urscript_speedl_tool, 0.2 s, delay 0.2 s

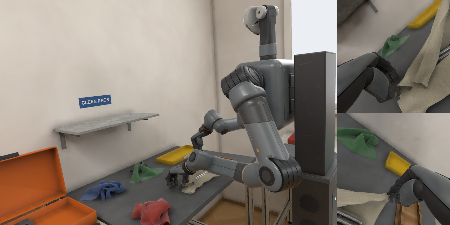R 133 395 1228, 1 100 1, -63 0 77, 0, tips 15 42 124, 24 49 125, 6 47 124, -13 48 121. L 5 482 1016, -18 97 18, 69 25 -68, 19, tips 17 -30 123, 25 -65 124, 6 -65 124, -14 -66 121. Base. Camera 502, -1 13 99, 100 8 0

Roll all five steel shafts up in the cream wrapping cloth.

speedl(in_tool([-0.017, 0.005, 0.007, 0.00, 0.00, 0.00]), a=5) # right
rq_move(255) # right
set_thumb([0.000, 0.000, 0.000]) # right
set_index([0.000, 0.000, 0.000]) # right
set_middle([0.000, 0.000, 0.000]) # right
set_ring([0.000, 0.000, 0.000]) # right
speedl(in_tool([0.000, 0.000, 0.000, 0.00, 0.00, 0.00]), a=5) # left
rq_move(197) # left
set_thumb([0.000, 0.000, 0.000]) # left
set_index([0.000, 0.000, 0.000]) # left
set_middle([0.000, 0.000, 0.000]) # left
set_ring([0.000, 0.000, 0.000]) # left
set_base([0.000, 0.000, 0.00])
